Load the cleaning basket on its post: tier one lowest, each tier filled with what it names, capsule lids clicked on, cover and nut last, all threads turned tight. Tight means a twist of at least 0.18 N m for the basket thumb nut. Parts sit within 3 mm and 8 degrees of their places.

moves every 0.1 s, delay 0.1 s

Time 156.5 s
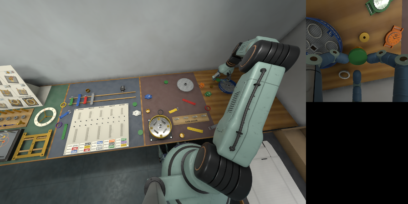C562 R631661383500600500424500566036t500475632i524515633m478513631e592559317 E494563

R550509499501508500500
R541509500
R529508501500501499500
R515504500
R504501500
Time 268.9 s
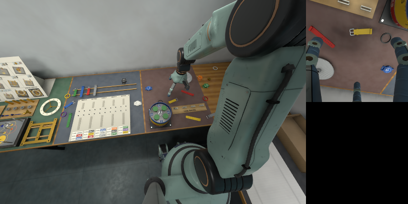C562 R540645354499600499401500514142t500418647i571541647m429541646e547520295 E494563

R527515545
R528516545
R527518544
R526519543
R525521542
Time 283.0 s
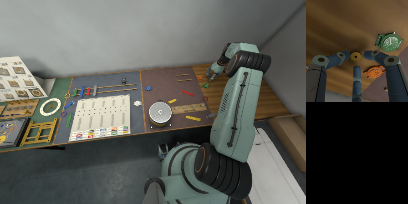C562 R622669395500600500401500487034t500475647i522512647m478513647e588571324 E494563

R500509501t500505500i496497500m505497500
R500505500
Rt500505500i495497500m505497500
Rt500502499i498499499m502499499
Rt500505498i494497497m506497497
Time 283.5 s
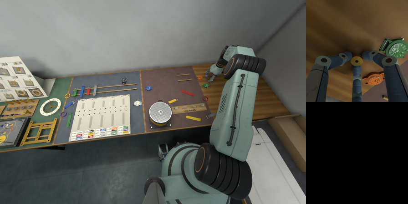C562 R622673396500600500402500480025t500480647i518510647m482510647e588575324 E494563

Rt500507497i492495496m509495496
hold
Ri493496497m507495497
Ri493497497
hold
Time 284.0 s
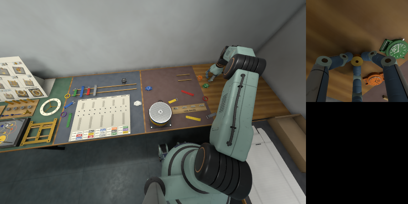C562 R622674396500600500402500480021t500481646i517509646m484509646e588575324 E494563

hold
R499491500
R498483498
R492477493500497500500
R484476487500494500500
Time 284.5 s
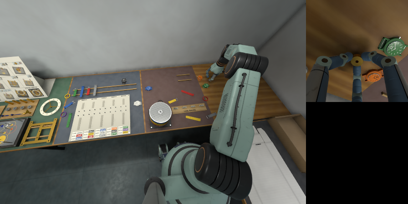C562 R622670395500600500402500480021t500481646i516509646m484509646e587572324 E494563

R472476479500490500500
R464479472500486500500
R459481468500484500500
R459483467499483501500
R458484467499481501500
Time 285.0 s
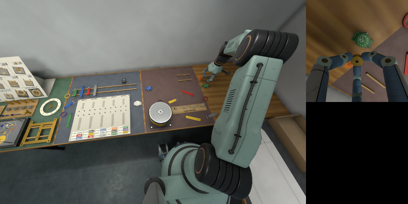C562 R606658383501600501408501461021t500481646i516509646m484509646e578547316 E494563

R459486468499481500500
R460487469499481500500
R462488470499481500500
R464489472499481500500
R464488472499481501500
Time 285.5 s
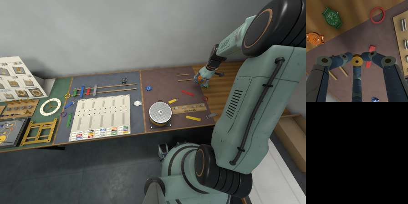C562 R585651365501600501427501431021t500482646i516509646m484509646e566529304 E494563

R463488472499481501500
R464489472499481500500
R464490472499481500500
R464491472500481501500
R463492471500481501500
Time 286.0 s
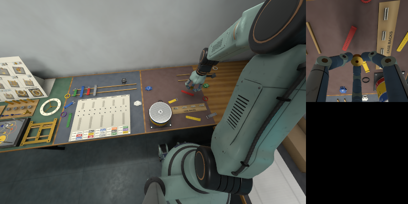C562 R565645350501600500457500410021t500482646i516509646m484509646e556518292 E494563

R463492471499481500500
R462492470499481500500
R461492469499481501500
R459491468500481501500
R458491467500481501500
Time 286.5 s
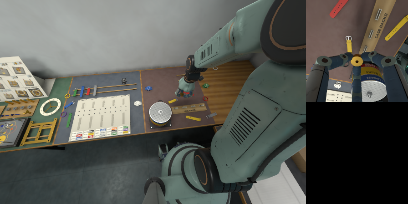C562 R545640333500600500492500400021t500482646i516509646m484509646e549510279 E494563

R457492466499482500500
R456493466499484500500
R456495466499485501500
R458498468499487501500
R466501474499492501500
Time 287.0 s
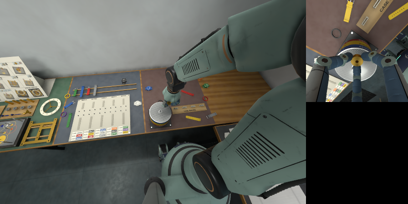C562 R522636315501600501524500403021t500482646i516509646m484509646e545506266 E494563

R476503481499497501500
R487503491
hold
R499500500
hold
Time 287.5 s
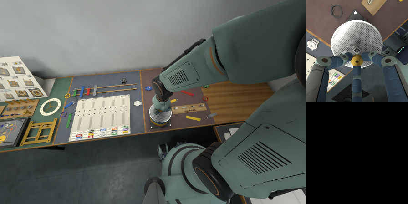C562 R511637306500600500531500405021t500482646i516509646m484509646e543506265 E494563

R500501501
R503504503
R504508504
R503510503
R501509502
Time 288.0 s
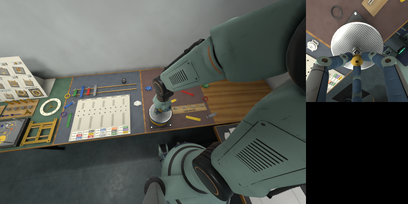C562 R512639307500600500531500405021t500482646i516509646m484509646e542506267 E494563

R500507500
R500506500
R500504500
R500501500
hold
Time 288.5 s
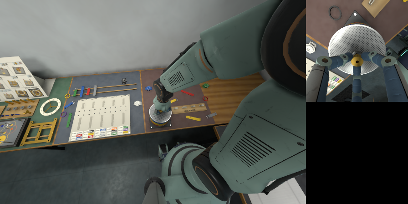C562 R512643308500600500531500405021t500482646i516509646m484509646e540507270 E494563

hold
R500501500500522500500t500508496i489494495m510492494
R500501500500545500500t500510496i487492494m513491493
R500500500500554500500
R500500500500555500500
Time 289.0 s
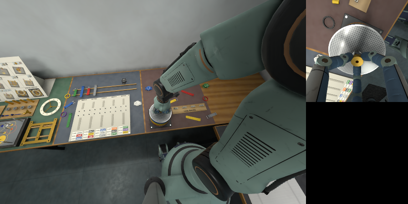C562 R512643308500600500489500401020t500482646i516508646m485509646e540507270 E494563

R500501500500554501500t500510495i486494493
R500501500500554501500
R500500500500555500500
R500500500499555500500
R500501500499555501500
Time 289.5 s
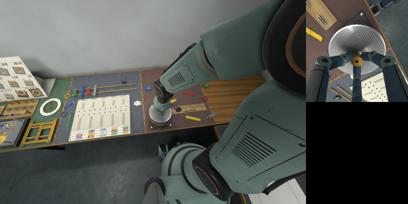C562 R512643308500600500410500457020t500482646i516508646m485509646e540507269 E494563

R500501500500555500500
R500500500500554500500
R500500500500555500500
R500501500500555501500
R500501500500554501500
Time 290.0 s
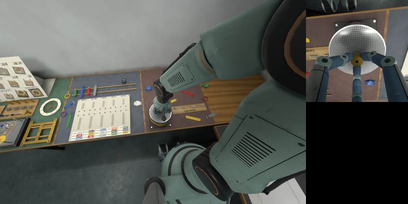C562 R512643308500600500417500555020t500482646i516508646m484509646e540507270 E494563

R500500500500554500500
R500501500499554500500
R500501500500555501500
R500500500500555501500
R500500500500555501500
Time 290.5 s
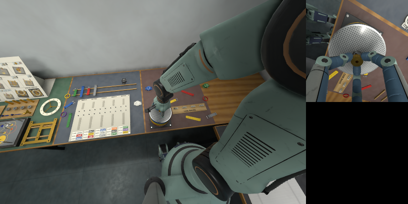C562 R512643308500600500503500600020t500482645i516509646m484509646e540507270 E494563

R500501500500556500500
R500501500500554500500
R500501500500554501500
R500501500500555501500
R500500500499555500500
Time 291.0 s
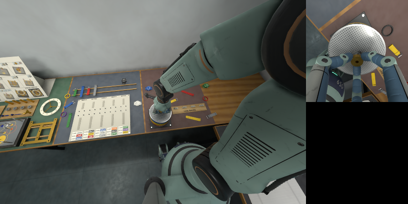C562 R512643308500600500587500550020t500482645i516508646m485509646e540507270 E494563

R500501500499555500500
R500501500500554500500t500508497i490495496m509493495
R500501500500555500500t500503499i497498499m503498499
R500501500500551500500t500499500i501501500m499501500
R500501500500531500500t500497500i502502500m498501500
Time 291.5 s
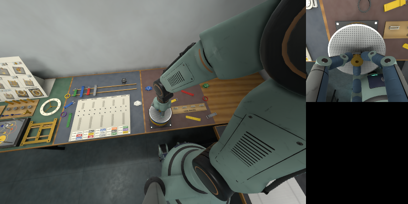C562 R512643308500600500587500451021t500481646i517508646m484509646e540507270 E494563

R500501500500511500500
Rm499500500
hold
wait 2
R500500500500496500500
R500500500500477500500
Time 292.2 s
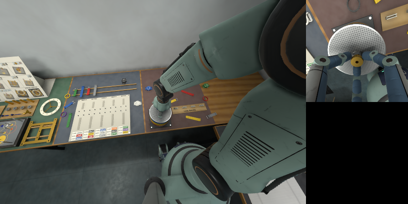C562 R512643308500600500577500436026t500479646i518510646m482510646e540508270 E494563

R500500500500456500500
R500500500501447500500i501501500m498501500
R500500500501445500500
R500500500500444500500t500499500
R500500501500445500500
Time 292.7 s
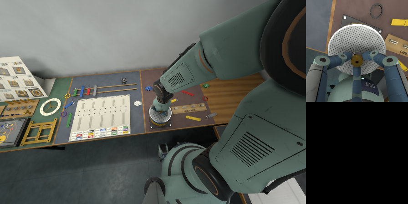C562 R512643308500600500600500506027t500479646i519511646m481511646e540507270 E494563

R500500501500444500500t500498501
R500500500500445499500i501501501
R500500500500444499500m499501501
R500500500500444500500
R500500500500445500500
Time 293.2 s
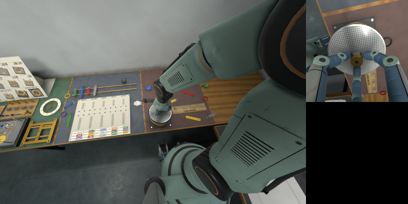C562 R512643308500600500545500589030t500477647i520512647m480511646e540508270 E494563

R500500500500445500500
R500500500500444500500
R500500500500445500500
R500500500500445499500
R500500500501445499500
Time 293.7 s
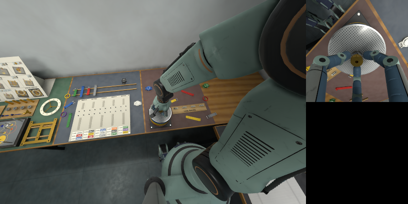C562 R512643308500600500446500584031t500477647i520512647m479512647e540508270 E494563

R500500499500445500500
R500500499500444500500
R500500500500444500500
R500500500500445500500
R500500500500445499500
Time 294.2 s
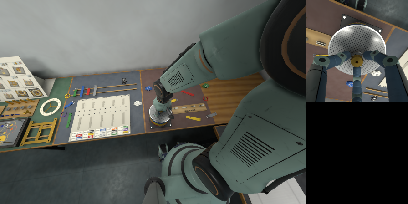C562 R512643308500600500400500496031t500477647i520512647m479512647e540507270 E494563

R500500500501445499500
R500500500501444500500
R500500500500444500500
R500500501500444500500
R500500501500444500500t500505500i495497500m505497500
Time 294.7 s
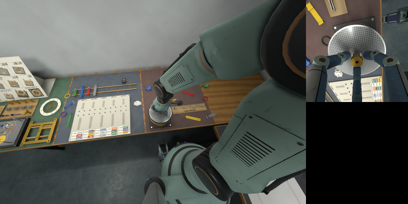C562 R512643308500600500453500412031t500477647i520512647m479512647e540507270 E494563

R500500500500445500500
R500500499501449500500t500505500i495497500m505497500
R500500500501468500500t500503498i495497497m505497497
R500500500500489500500t500508496i490494494m510494494
Rt500511494i486491491m515492491
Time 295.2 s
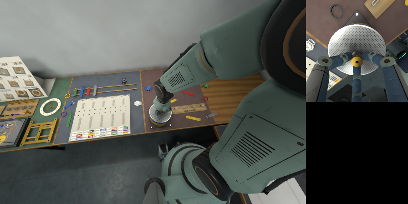C562 R512643308500600500540500408022t500481647i516510647m483509647e540507270 E494563

R500499500500500500500t500511495
Rm514493493
Ri487491493
hold
R500498500
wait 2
R500498500500523500500
R500498500500546500500
